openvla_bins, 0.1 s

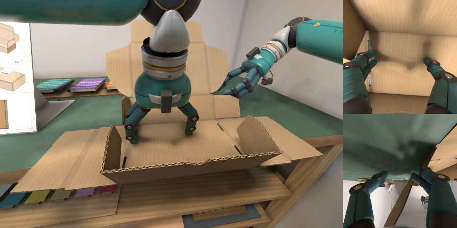R 170 -75 420, -74 63 23, 13 47 -87, 49, tips 0 -34 145, 12 29 146, -12 33 146. L -20 40 292, -7 70 71, 99 -5 15, 104, tips 0 61 146, 12 -60 147, -12 -60 146. Base. Head -9 30. Camera 1051, 0 -87 -50

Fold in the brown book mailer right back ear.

125 133 114 120 116 133 103 128 128 128 128 129 128 128 128 128 128 128 128 128 128 128 210 128 128 128 128 128 128 128 128 128 128 128 128 128 128
